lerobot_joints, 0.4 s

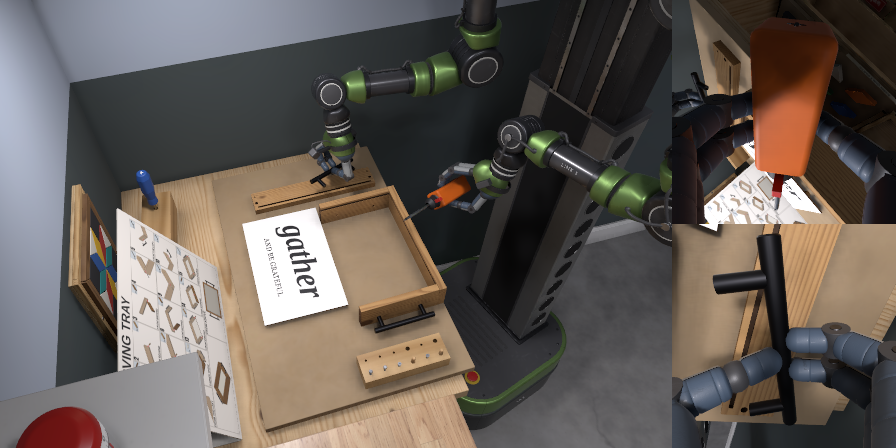R joints 21 -13 104 25 -100 63, 373 -310 930, 10 -22 -97, 12 -97 23, 3, tips 0 -10 125, 12 10 129, -12 9 129. L joints -85 -26 112 -18 -85 12, 187 -72 955, 40 -61 -68, 0 74 -67, 35, tips 0 28 145, 12 -25 145, -12 -25 145. Torso joints 827. Base. Camera 893 571 1951, -33 -55 -77, -84 54 -3
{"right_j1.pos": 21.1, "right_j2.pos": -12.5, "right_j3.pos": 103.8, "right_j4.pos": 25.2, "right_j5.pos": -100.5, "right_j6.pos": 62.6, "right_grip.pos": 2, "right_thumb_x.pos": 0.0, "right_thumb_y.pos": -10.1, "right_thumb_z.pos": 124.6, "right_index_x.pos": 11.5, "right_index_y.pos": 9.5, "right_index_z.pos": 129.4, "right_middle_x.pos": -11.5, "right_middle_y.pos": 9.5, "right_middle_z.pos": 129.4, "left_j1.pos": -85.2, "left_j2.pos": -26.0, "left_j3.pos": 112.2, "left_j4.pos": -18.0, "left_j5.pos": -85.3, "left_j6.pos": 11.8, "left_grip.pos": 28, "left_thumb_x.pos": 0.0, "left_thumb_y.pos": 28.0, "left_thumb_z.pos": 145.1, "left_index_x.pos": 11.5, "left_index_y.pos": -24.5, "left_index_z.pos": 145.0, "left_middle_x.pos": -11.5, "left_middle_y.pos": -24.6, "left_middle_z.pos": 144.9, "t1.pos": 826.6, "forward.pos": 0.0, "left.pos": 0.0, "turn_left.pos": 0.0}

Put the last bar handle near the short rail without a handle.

{"right_j1.pos": 24.4, "right_j2.pos": -15.8, "right_j3.pos": 106.5, "right_j4.pos": 30.6, "right_j5.pos": -96.2, "right_j6.pos": 78.4, "right_grip.pos": 0, "right_thumb_x.pos": 0.0, "right_thumb_y.pos": 4.2, "right_thumb_z.pos": 115.2, "right_index_x.pos": 11.5, "right_index_y.pos": -6.0, "right_index_z.pos": 119.4, "right_middle_x.pos": -11.5, "right_middle_y.pos": -6.1, "right_middle_z.pos": 119.4, "left_j1.pos": -85.3, "left_j2.pos": -26.1, "left_j3.pos": 112.3, "left_j4.pos": -18.0, "left_j5.pos": -85.3, "left_j6.pos": 11.9, "left_grip.pos": 16, "left_thumb_x.pos": 0.0, "left_thumb_y.pos": -8.9, "left_thumb_z.pos": 128.2, "left_index_x.pos": 11.5, "left_index_y.pos": 3.5, "left_index_z.pos": 133.0, "left_middle_x.pos": -11.5, "left_middle_y.pos": 4.5, "left_middle_z.pos": 132.9, "t1.pos": 826.7, "forward.pos": 0.0, "left.pos": 0.0, "turn_left.pos": 0.0}
